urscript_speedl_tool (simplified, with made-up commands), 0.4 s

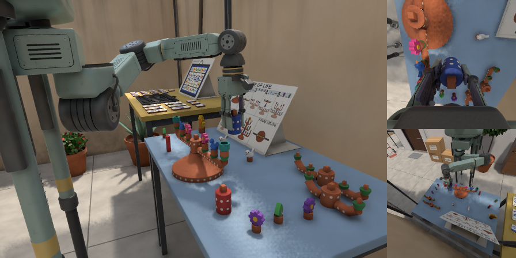R 120 216 769, 2 100 0, 89 -2 46, 40. Base. Camera 408, -1 29 96, 100 5 0

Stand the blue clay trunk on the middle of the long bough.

speedl(in_tool([0.176, -0.140, -0.075, -0.01, 0.01, 0.06]), a=5)
rq_move(190)
set_base([0.000, 0.000, 0.000])
